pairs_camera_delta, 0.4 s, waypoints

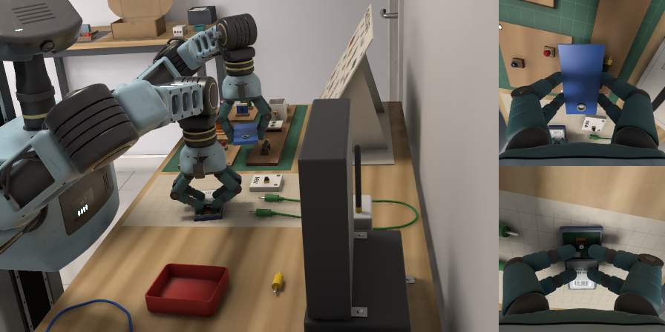R -75 79 1156, 9 91 40, -100 8 3, 14, tips 19 -15 109, 19 15 109, -19 15 109, -19 -15 108. L -7 -74 1355, 9 92 39, 100 -8 -2, 45, tips 19 30 130, 19 -32 131, -19 -32 131, -19 30 131. Base. Camera 517, -9 -92 -39

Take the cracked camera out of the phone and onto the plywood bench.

R: position x=+0 y=+1 z=+0 rotation rx=-0.1 ry=-0.1 rz=+0.1 grip=-13 thumb thumb_x=+0 thumb_y=+7 thumb_z=+0 index index_x=+0 index_y=-7 index_z=+0 middle middle_x=+0 middle_y=-7 middle_z=+1 ring ring_x=+0 ring_y=+6 ring_z=+1 | L: position x=+0 y=+0 z=+0 grip=-15 thumb thumb_x=+0 thumb_y=-36 thumb_z=-14 index index_x=+0 index_y=+55 index_z=-36 middle middle_x=+0 middle_y=+55 middle_z=-36 ring ring_x=+0 ring_y=-53 ring_z=-34 | base forward=+0 left=+0 turn_left=+0.0
